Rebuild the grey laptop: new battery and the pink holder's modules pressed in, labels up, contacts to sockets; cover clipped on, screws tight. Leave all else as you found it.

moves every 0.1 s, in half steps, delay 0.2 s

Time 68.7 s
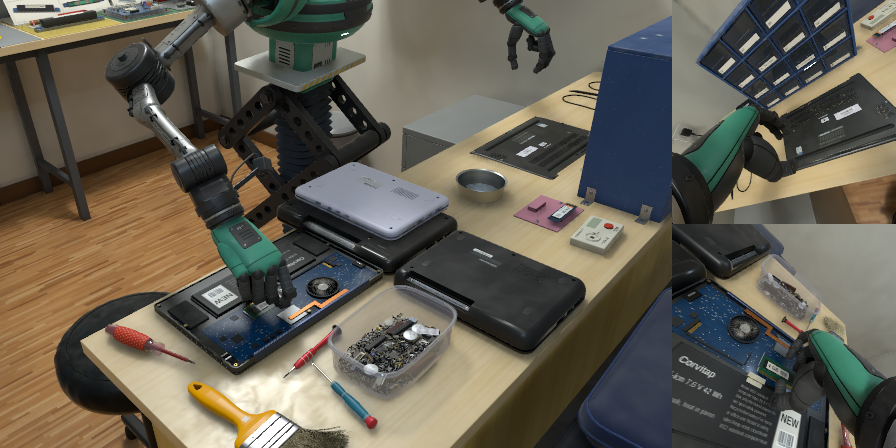C531 R470642428500600500571499430021t516522606i517572607m506543571r490540562l478539556e410581515 L610607605500600500417500556040t515480624i523426625m506426625r490460566l479461560e570542700

Rr500500502l501499503
Rr500500502
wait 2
Rt501503500i501497500
R500502500t501505500i501495500
hold
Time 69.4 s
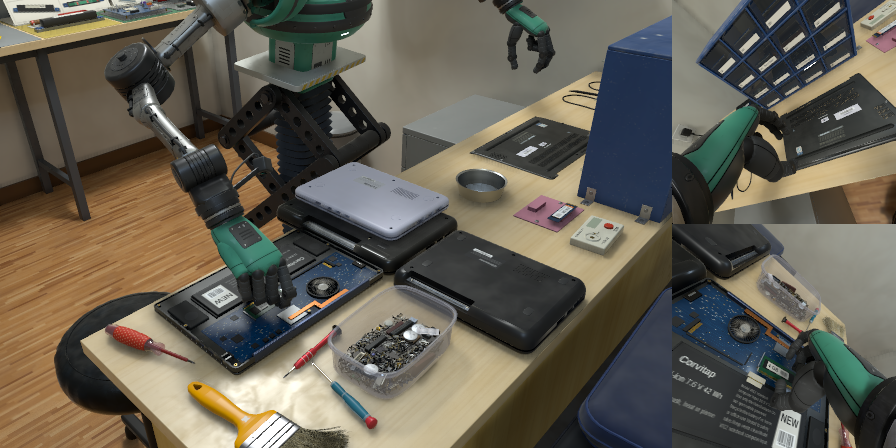C531 R470642428500600499571499430021t516522606i517572607m506543574r490540566l479539560e410581515 L610607605500600500417500556040t515480624i523426625m506426625r490460566l479461560e570542700

R500502500i500495500
R500502500i500495500
Rt500502500i500495500
R500502500t500503500i500495500
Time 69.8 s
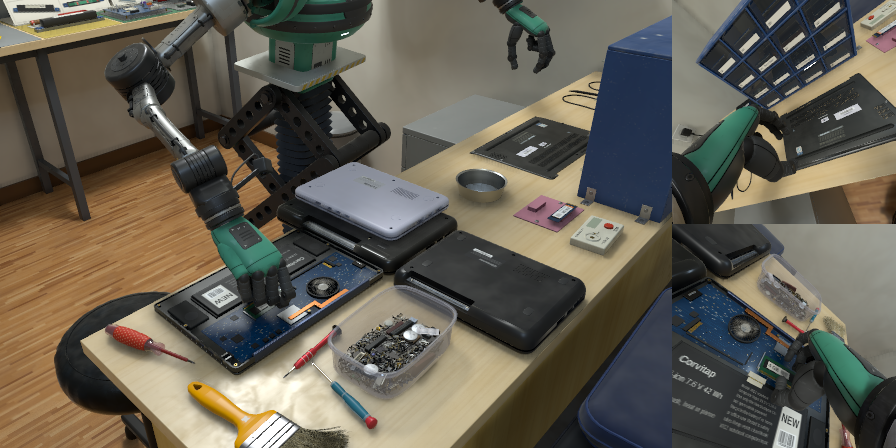C531 R470642428500600499571499430013t517527606i518567607m506543574r490540566l479539560e410581515 L610607605500600500417500556040t515480624i523426625m506426625r490460566l479461560e570542700

R500502500t500504500i500495500
R500502500t500504500i500495500
R500502500t500503500i500496500
R500502500t500503500i500497500
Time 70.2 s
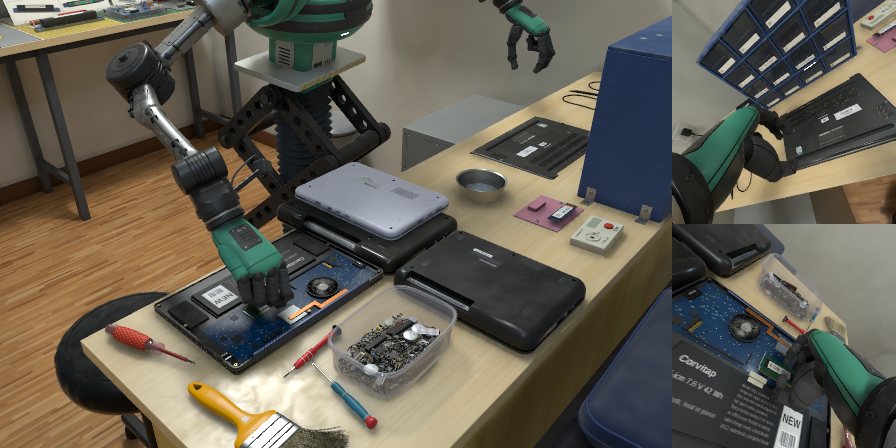C531 R470643428500600499572499430007t517530606i518560608m506543574r490540566l479539560e410581515 L610607605500600500417500556040t515480624i523426625m506426625r490460566l479461560e570542700

R500502500t500503500
R500504500t500504500
R499506502
R499510502t500500499i500498499
